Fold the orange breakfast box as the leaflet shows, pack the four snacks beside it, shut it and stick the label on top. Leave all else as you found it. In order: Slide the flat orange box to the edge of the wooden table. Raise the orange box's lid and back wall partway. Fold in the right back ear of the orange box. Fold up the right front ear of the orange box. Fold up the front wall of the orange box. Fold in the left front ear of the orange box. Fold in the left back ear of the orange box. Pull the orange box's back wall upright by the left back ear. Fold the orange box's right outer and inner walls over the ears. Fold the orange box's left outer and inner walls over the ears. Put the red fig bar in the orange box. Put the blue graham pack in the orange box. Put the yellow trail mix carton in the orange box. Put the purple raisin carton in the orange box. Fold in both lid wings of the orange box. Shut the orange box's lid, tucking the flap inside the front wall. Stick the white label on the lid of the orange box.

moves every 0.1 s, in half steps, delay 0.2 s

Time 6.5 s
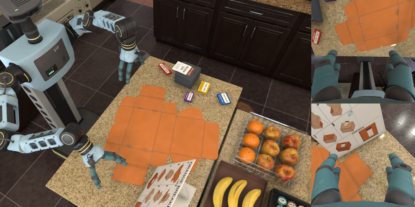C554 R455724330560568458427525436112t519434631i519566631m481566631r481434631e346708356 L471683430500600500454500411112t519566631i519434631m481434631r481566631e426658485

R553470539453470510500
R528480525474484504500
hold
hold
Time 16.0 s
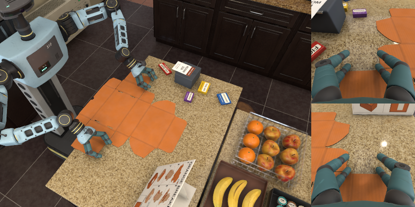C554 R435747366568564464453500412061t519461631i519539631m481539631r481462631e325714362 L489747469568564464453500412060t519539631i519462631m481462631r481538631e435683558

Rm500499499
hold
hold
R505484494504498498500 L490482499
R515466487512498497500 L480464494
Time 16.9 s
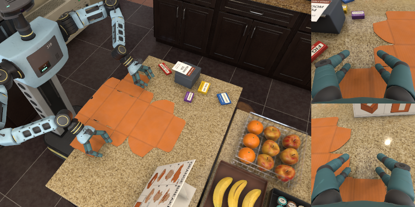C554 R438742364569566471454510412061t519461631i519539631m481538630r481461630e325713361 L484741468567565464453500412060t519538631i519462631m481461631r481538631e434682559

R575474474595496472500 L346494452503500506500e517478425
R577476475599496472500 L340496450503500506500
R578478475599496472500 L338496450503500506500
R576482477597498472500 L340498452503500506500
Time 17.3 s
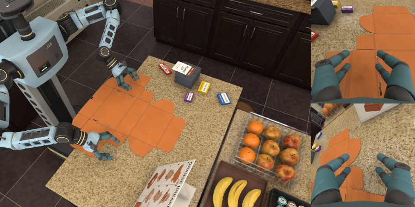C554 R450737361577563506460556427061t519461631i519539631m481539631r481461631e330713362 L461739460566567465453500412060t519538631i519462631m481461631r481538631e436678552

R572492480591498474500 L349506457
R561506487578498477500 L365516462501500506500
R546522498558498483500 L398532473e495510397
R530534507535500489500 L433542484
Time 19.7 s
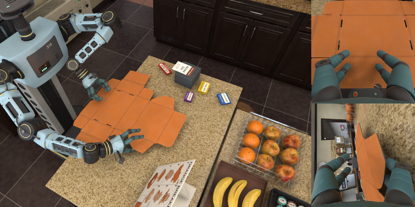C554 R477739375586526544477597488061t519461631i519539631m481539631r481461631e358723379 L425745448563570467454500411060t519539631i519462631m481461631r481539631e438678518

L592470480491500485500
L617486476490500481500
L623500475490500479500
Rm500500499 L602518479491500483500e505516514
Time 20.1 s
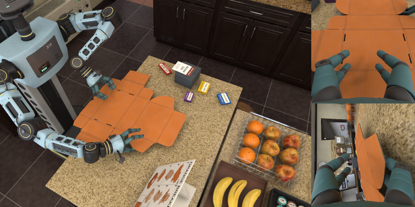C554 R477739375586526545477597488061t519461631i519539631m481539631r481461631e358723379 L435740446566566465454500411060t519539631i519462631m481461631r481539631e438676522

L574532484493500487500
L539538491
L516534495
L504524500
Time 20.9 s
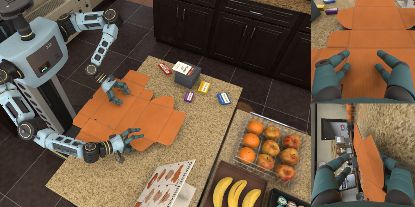C554 R476739375586526545477597488061t519461631i519539631m481541631r481461631e358723379 L453746442573557462454500411060t519539631i519462631m481461631r481539631e440680525

hold
Rm500496501
Rm500496500
R496490504495496494500
R491478507488490481500m500496500
R483462513477480466500m500496500
R472448518468472453500m500495500
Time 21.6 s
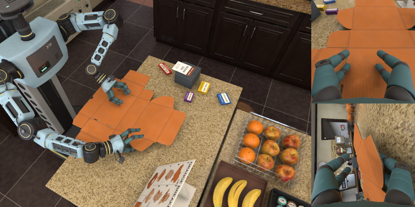C554 R476739375586525545479597487061t519461631i519539631m481540631r481461631e358724379 L453746442573557462454500411060t519539631i519462631m481461631r481539631e440680526

R462434525461468444500
R453424530455466442500
R441422537451466442500 Lm500501501
R430422542447468443500
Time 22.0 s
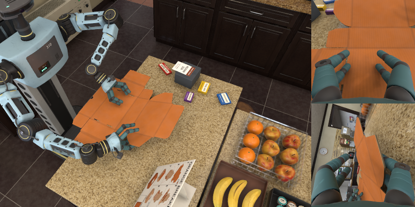C554 R472731377584513553504595471061t519461631i519539631m481540631r481461631e356725379 L453746442573557462453500411060t519539631i519462631m481461631r481539631e440680526

R418430547447472443500m500494499 Lr500499501
R409438554449478441500
R398454559451486438500
R390470563456492432500m500494500
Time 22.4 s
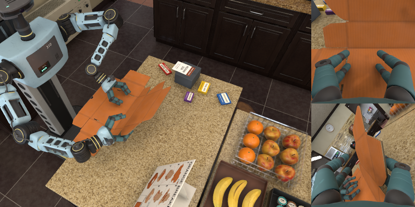C554 R461718384576504565541576449061t519461631i519539631m481540631r481461631e350728377 L453746442573557462453500412060t519539631i519462631m481461631r481539631e440680526

R384490566458496430500m500494500
R382508566460496428500e405576548
R388522563464498431500
R401532558467498437500 L502512502
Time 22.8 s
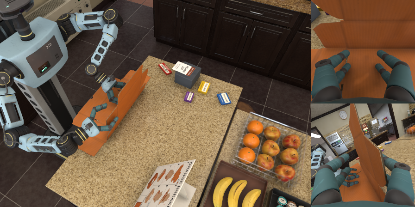C554 R441712395572492569567533434061t519461631i519539631m481538631r481461631e330740378 L453746442573557462453500412060t519539631i519462631m481461631r481539631e440680526

R424532544474498450500
R451526530483496468500m500497500 Lm500502500
R487510509497496492500
R521492488509498515500 Lr500499500
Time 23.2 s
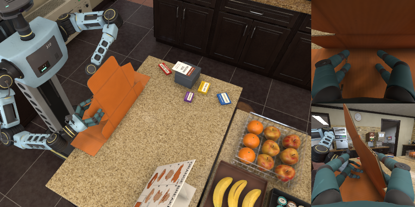C554 R426716402567482572573499431061t519461631i519539631m481537631r481461631e320748386 L453746442573557462453500412060t519539631i519462631m481461631r481539631e440680526

R553476466521498536500m500498500
R579468445529500555500m500499500
R595470426534500565500
R598480410538502572500m500501500
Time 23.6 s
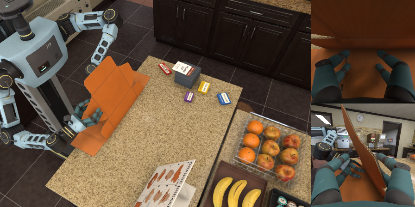C554 R427716402566482573574501433061t519461631i519539631m481536631r481461631e321748386 L453746442573557462453500412060t519539631i519462631m481461631r481539631e440680526

R593494400540504572500
R582510389540506568500m500501499
R566524383541508562500m500501499
R548532382539512554500
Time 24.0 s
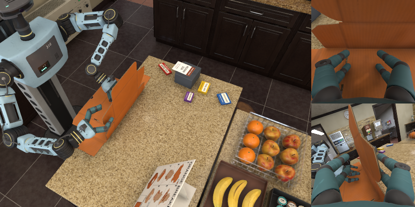C554 R443712388570494571566542438061t519461631i519539631m481537631r481461631e336736376 L453746442573557462453500412060t519539631i519462631m481461631r481539631e440680526

R533532396534514545500m500501500
R519528419525512532500
R510520449516508521500
hold
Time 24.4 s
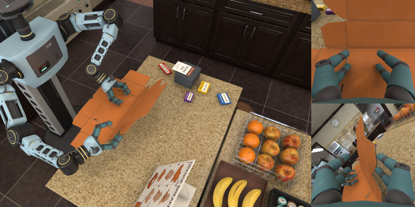C554 R452717369574501567545573449061t519461631i519539631m481538630r481461631e348725373 L453746442573557462453500412060t519539631i519462631m481461631r481539631e440680526

Lr500498501
hold
R500500500500502500500
hold
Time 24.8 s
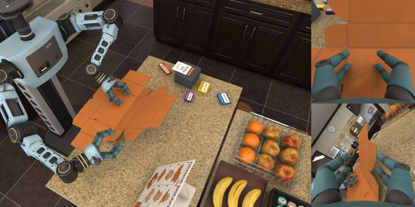C554 R454719363576503565537580453061t519461631i519539631m481539631r481461631e351721373 L453746442573557462453500412060t519539631i519462631m481461631r481539631e440680526

hold
R485528515493514509500
R469554533484526519500 Lr500498500
R453582556478536526500
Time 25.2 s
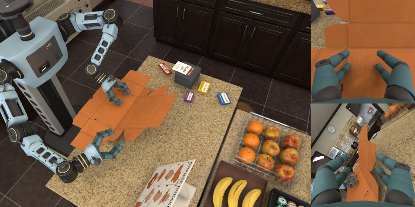C554 R453719362576503565536580453061t519461631i519539631m481539631r481461631e349722373 L453746442573557462453500412060t519539631i519462631m481461631r481539631e440680526

R452588572478534526500 Lm500502500
R471580584480516520500
R493558586487496513500
R501528580494484505500
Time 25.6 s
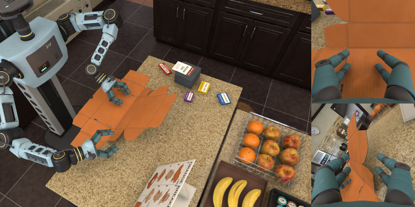C554 R447733370585522547514577438061t519461631i519539631m481539631r481461631e327731370 L453746441573557462453500412060t519539631i519462631m481461631r481539631e440680526

R496502572498480502500
R482476567
R472460566500490500500
R480452571
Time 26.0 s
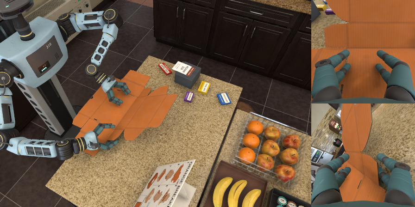C554 R446738382582527551515575436061t519461631i519539631m481539631r481461631e327732370 L453746442573557462453500412060t519539631i519462631m481461631r481539631e440680526

R493454578m500498501 Lr500498501
R517466582504498502500
R537486580506500505500m500496501 L502512502502500504500m500503500
R552506569507500507500 L506512501509498515500
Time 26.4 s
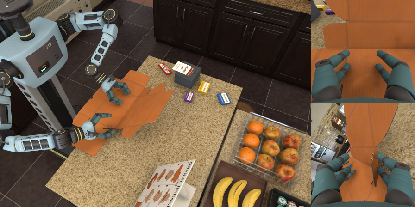C554 R442731393580527554517575436061t519461631i519539631m481541631r481461631e323729369 L453746441573557462453500412060t519539631i519462631m481461631r481539631e440680526

R559524555507500509500m500494500 L508514501514498525500
R553532539507500509500m500495500 L512516501521498538500
R540532524 L514516499524498544500
R517516510500500500500 L514518499528498551500
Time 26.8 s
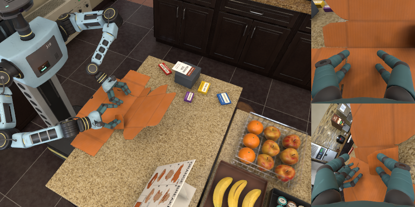C554 R449731405579528555515578439061t519461631i519539631m481539632r481461631e331730370 L453746441569563464453500412060t519539631i519462631m481461631r481539631e440679526

R494498501496500496500 L514520499530498553500
R467472489493500491500m500501500 L514522499530498553500m500501501
R450450478491500489500m500502500 L512522499530500553500r500495501
R441430467m500503499 L512522499528500551500m500499501
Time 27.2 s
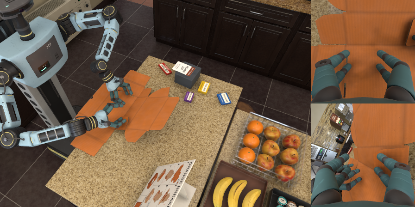C554 R453734407578529555514578439061t519461631i519539631m481535631r481461631e334731372 L456747441545586476454500411060t519539631i519462631m481463630r481541631e439677526

R443418461m500504499 L510522499526500546500r500493500
R455424466 L508522501521498538500m500498501
R468436475m500501500 L506520503516500527500m500497501r500492500
R483460488 L504516504509500515500r500492500
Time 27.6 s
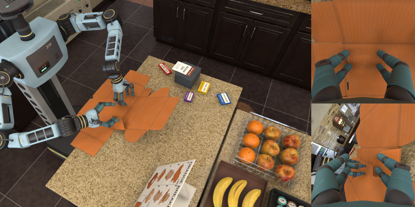C554 R445725402580527554517575437061t519461631i519539631m481537631r481461631e327727368 L457748440520597489454500411060t519539631i519462631m481464631r481542631e439680522

Lm500496501r500491500
Lm500495501
R502498502498500500500
Lm500494501r500491500
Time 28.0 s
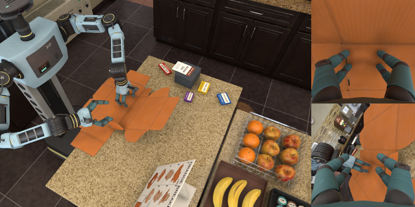C554 R440716399579527554517576437061t519461631i519539631m481539631r481461631e324724365 L458749440507600496454500411060t519539631i519462631m481464631r481541631e439682517

Lm500493501
hold
Lm500493501
Lm500492501
R504502504
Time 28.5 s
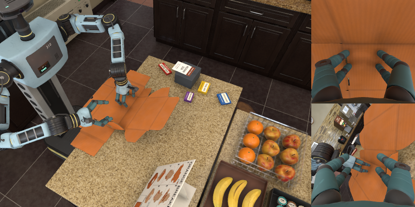C554 R441716399580528554517575436061t519461631i519539631m481539631r481461631e324723365 L458749440508600496454500411060t519539631i519462631m481464631r481539631e439682517

R506502505 Lm500491501
hold
Lm500490501r500493501
hold
Lm500490501
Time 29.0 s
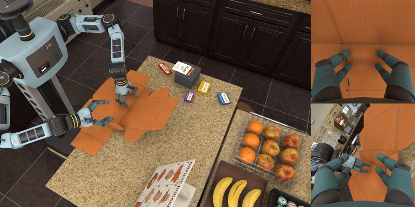C554 R441717399580528554517575436061t519461631i519539631m481539631r481461631e325724366 L458749440508600496454500411060t519539631i519462631m481462631r481538632e439682517

Lm500490500
R492502503502498502500
R462508501509492513500 Lm500490500r500494500
R424518499518486526500
R386528496527480538500
R362536496534474547500
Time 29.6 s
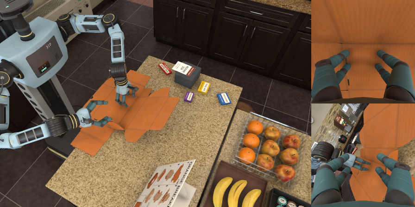C554 R438717399577529556516577439061t519461631i519539631m481538631r481461631e323723365 L458749440507600496454500411060t519539631i519462631m481462631r481538632e439682517

R350538497538470551500 Lr500495499
R352542499538470549500
R363554502532474543500 Lr500496500
R385570506525478534500 Lr500497500
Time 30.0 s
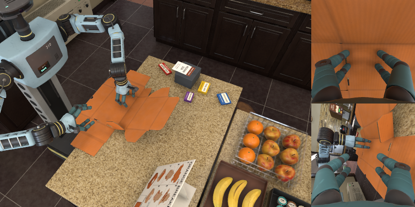C554 R415724397560535572501590456061t519461631i519539631m481538631r481461631e309718364 L458749440507600496454500411060t519539631i519462631m481461631r481537631e439682517

R413588512516484523500 Lr500498500
R440598521 Lm500490500
R469590533 Lr500499500
R490568545
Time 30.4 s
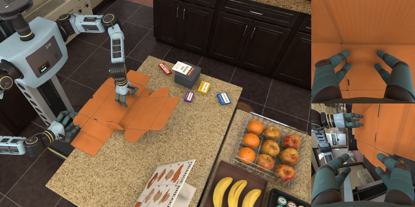C554 R395738398545533583488594468061t519461631i519539631m481538631r481461631e295710364 L458749440508600496454500411060t519539631i519462631m481462631r481537631e439682517

R509530553 Lr500499501
R519492554
R524454548 Lr500500501
R522434546 Lm500489500
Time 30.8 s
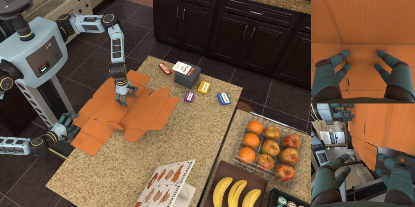C554 R394746405544534583488594468061t519461631i519539631m481538631r481461631e295713365 L458749440508600496454500411060t519539631i519462631m481462631r481537631e439682517

R524428552 Lr500501501
R526438565498500496500i500498500
R529464579495500490500 Lr500502501
R529494587490500479500
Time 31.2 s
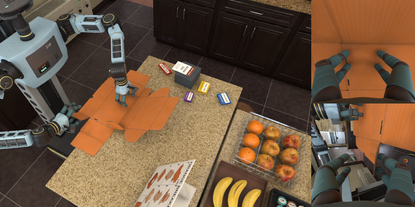C554 R398736413544534583487594468063t519461631i519540631m481539631r481461631e297714365 L458749440507600496454500411060t519539631i519462631m481462631r481536631e439682517

R525528584485500471500i500497500 Lr500503501
R520548574483500464500
R515556558483500466500i500499500 Lr500504501
R511546539488500475500
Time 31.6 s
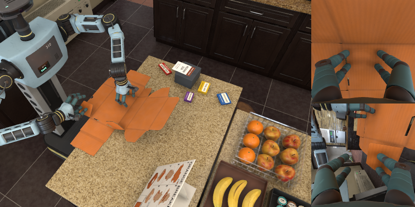C554 R402736426548534581499592462061t519461631i519539631m481539631r481461631e302719365 L458749440507600496454500411060t519539631i519462631m481462631r481536631e439682517

R508526519495500490500i500501500 Lr500504501
R506502503503500506500m500502501 Lr500505501
R503472486510502521500m500504501 Lm500488500
R496448472514502527500m500506501 Lr500506500
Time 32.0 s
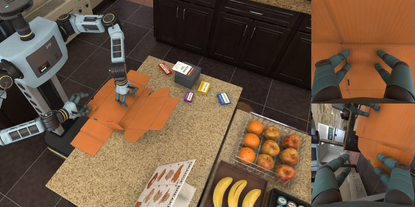C554 R404742432552532579511589456060t519461631i519538631m481535631r481461631e302725368 L458749440507600496454500411060t519539631i519462631m481462631r481537631e439682517

R488424455512500523500
R481412446509500515500m500505500 Lr500506500
R480408448
R486420459m500501500 Lr500507501
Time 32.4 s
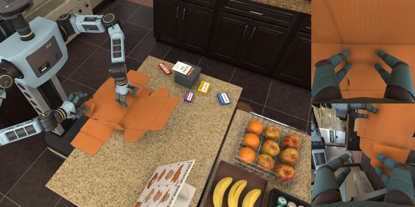C554 R403734426548534581498593462061t519461631i519539631m481539632r481461631e303721366 L458749440507600496454500411060t519539631i519462631m481462631r481537631e439682517

R490442475m500499500 Lm500487500
R497468486m500498500
R498486496 Lr500508500
hold
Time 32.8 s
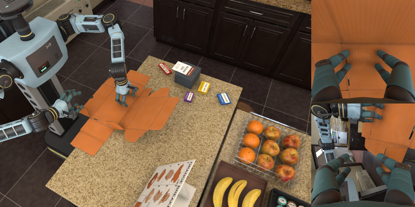C554 R401721419548534581496593463061t519461631i519539631m481541632r481461631e300712363 L458749440507600496454500411060t519539631i519462631m481462631r481537631e439682517

hold
R502500502500500502500 Lr500507500
hold
Lm500486499
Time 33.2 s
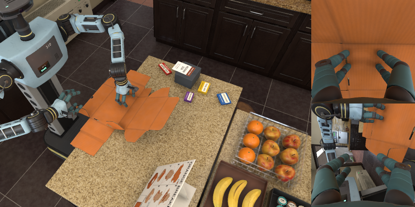C554 R400720419548533581496593464061t519461631i519539631m481539632r481461631e300711363 L458749440508600496454500411060t519539631i519462631m481462631r481539631e439682517

Rt500502500i500498500m500498500r500502500 Lr500505501
R503498506497506512500t500504500i500496500m500495500r500505500
R505496512493518530500t500504500
R510494521490532551500t500504499i500493499m500494499r500506499 Lm500486500r500504501
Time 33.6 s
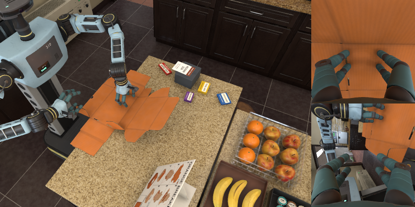C554 R401720419547534581495593464060t519462631i519538631m481539632r481462631e300712363 L458749440508600496454500411060t519539631i519462631m481462631r481540631e439682517

R514492527486544567500t500501500i500499500m500499500r500501500 Lm500486500
R517494532483554575500i500499500m500499500
R519500536483562577500r500499500
R520506542482570573500 Lm500486500
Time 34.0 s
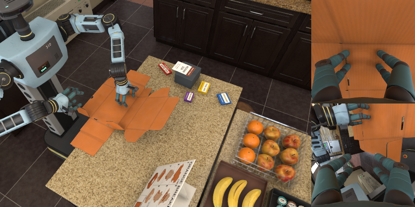C554 R402720422548553570463584462051t519466631i519534631m481534631r481466631e304709361 L458749440507600496454500411060t519539631i519462631m481462631r481540631e439682517

R522512550480576567500
R521522556477580560500 Lr500504500
R523534560475584556500
R521552562474586548500
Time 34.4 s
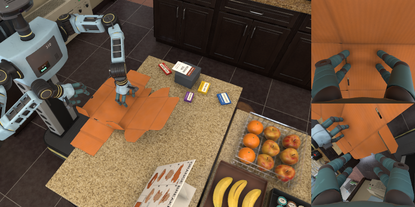C554 R405723429542581541417552481052t519465631i519534631m481534631r481466631e331710361 L458749440507600496454500411060t519539631i519462631m481461631r481539631e439682517

R517570562472588542500 Lr500503500
R511586559469586529500e627478567 Lr500503501
R505596553467580513500e607468568 Lm500485500
R496596542465564487500e580464555
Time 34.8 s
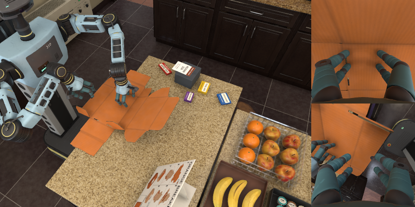C554 R408732437532594512406530515052t519465631i519534631m481534631r481465631e351709368 L458749440507600496454500411060t519539631i519462631m481462631r481540631e439682517

R489592531463542459500e564458552
R484578521463522441500e556448547 Lr500502500
R485564513466508435500e559436561
R498540502472502447500e551434555 Lm500485499
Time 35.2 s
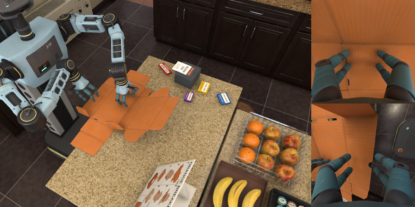C554 R407749443544587478422550539052t519465631i519534631m481534631r481465631e369701381 L458749440507600496454500411060t519539631i519462631m481462631r481540631e439682517

R515516491485500469500e529434539
R526486480498500496500e494442495 Lr500501500
R531460473510500521500e464446457 Lm500484499
R529440462520500542500
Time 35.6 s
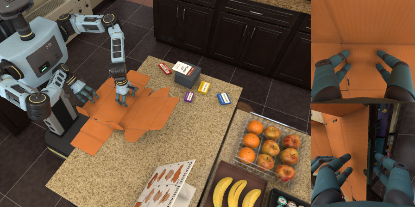C554 R408754443563571468437571532052t519465631i519534631m481534631r481465631e375693388 L458749440508600496454500411060t519539631i519462631m481462631r481540631e439682517

R530426454529500557500
R537424449533500561500 Lr500500501
R545428442535500561500
R551446442533500557500i500496499 L499514506
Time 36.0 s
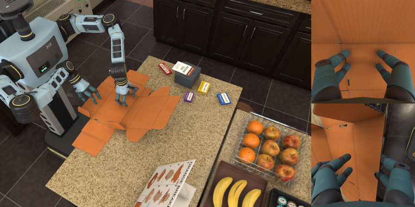C554 R413745437544587476423550539056t519465631i519537631m481534631r481465631e368684380 L458749440508600496454500411060t519539631i519462631m481461631r481540631e439682517

R553470444530498551500i500495499m500498499
R542502455524498542500m500496499 Lr500499501
R527532468519500534500i500496500m500495499
R514554481512500523500m500493499 Lr500498501
